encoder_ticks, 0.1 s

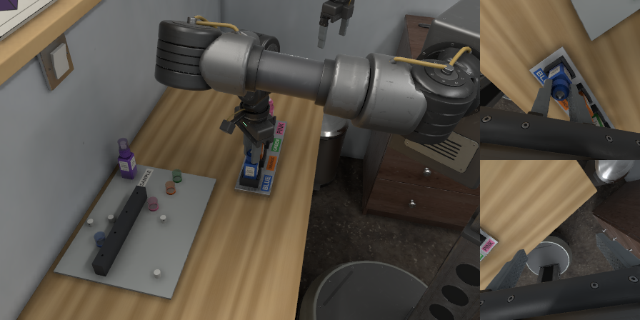R joints 107 33 -112 99 -76 12 155, 541 -265 203, 0 0 -100, 0 -100 0, 110. L joints 97 35 -116 123 -68 -7 67, 427 241 106, 0 0 -100, 95 -30 0, 26. Torso joints 768. Base. Camera -69 847 815, 48 -55 -68, -73 -68 3
3262,2426,778,3173,1186,2183,3806,110,3154,2449,728,3445,1273,1971,2813,26,768,0,0,2048

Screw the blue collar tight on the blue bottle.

3263,2426,779,3173,1185,2185,3806,110,3166,2445,712,3445,1287,1976,2469,21,767,0,0,2048
